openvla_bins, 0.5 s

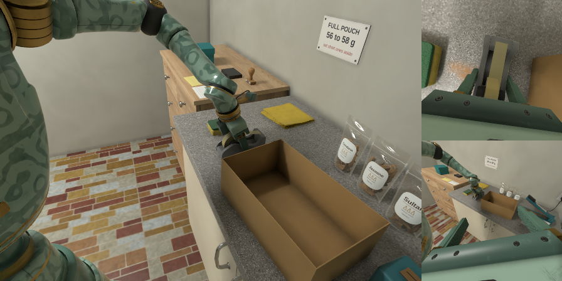R -199 58 156, 63 -16 76, 77 3 -63, 110. L 98 10 784, 34 69 64, 33 55 -77, 58. Camera 1375, -1 -82 -58

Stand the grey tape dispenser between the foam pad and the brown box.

128 128 128 128 128 128 255 128 139 136 128 128 128 110
